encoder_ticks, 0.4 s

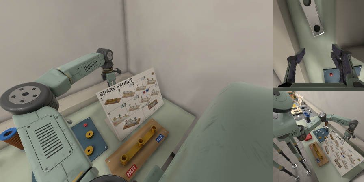R joints -12 110 90 80 70 94 29, 725 -282 123, -1 1 -100, -99 13 1, 80. Torso joints 603. Base. Camera 219 -58 535, 57 -53 -63, -68 -74 0
1908,3299,3072,2960,2844,3117,2380,80,603,0,0,2048

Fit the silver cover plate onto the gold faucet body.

2019,3271,3136,2896,2862,3066,2123,80,603,0,0,2048
